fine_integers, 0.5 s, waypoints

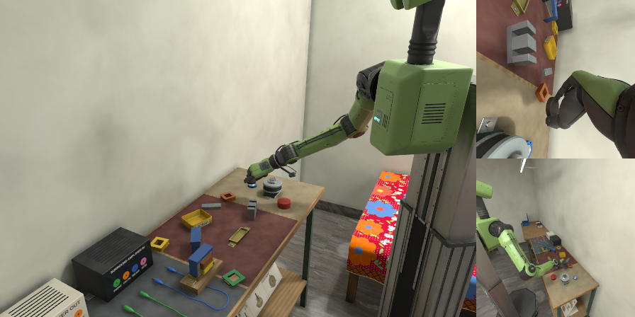R 423 -511 95, 33 -61 -73, 91 42 6, 26, tips 15 18 124, 15 74 125, 6 45 63, -10 42 56. Camera 623 892 816, -9 -91 -40, -99 11 -1
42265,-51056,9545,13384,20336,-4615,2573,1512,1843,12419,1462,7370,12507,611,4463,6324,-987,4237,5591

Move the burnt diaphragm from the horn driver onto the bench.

43659,-50647,2672,15805,19951,-5433,1065,1611,3269,12144,1632,5974,12219,612,4468,6311,-984,4232,5579
